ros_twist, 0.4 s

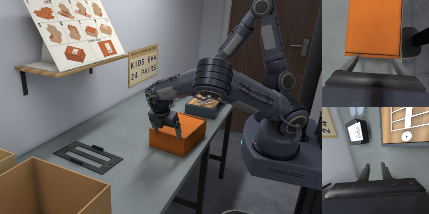R 479 -268 160, 61 -8 -79, -78 11 -62, 32. L 474 141 98, -8 -41 -91, -98 22 -1, 100. Base. Camera 183 1115 613, 29 -88 -37, -94 -33 3

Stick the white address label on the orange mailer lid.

right_twist: {linear: {x: 0.083, y: -0.213, z: -0.039}, angular: {x: -0.08, y: -0.49, z: 0.03}}
right_gripper: {position: 0.032}
left_twist: {linear: {x: 0.000, y: -0.001, z: 0.000}, angular: {x: 0.00, y: 0.00, z: 0.00}}
left_gripper: {position: 0.100}
cmd_vel: {linear: {x: 0.000, y: 0.000}, angular: {z: 0.000}}
